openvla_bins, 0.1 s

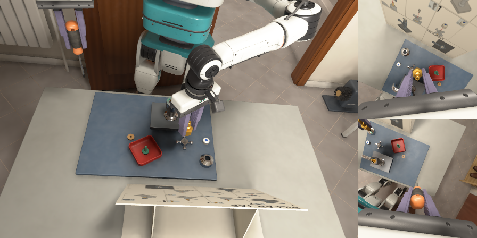R -293 -217 747, -12 60 79, -97 11 -23, 32. L 26 28 789, -12 60 79, -80 41 -44, 29. Base. Camera 811, 12 -59 -79

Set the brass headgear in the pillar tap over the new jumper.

128 128 128 128 128 128 1 127 123 131 133 107 100 1 128 128 128
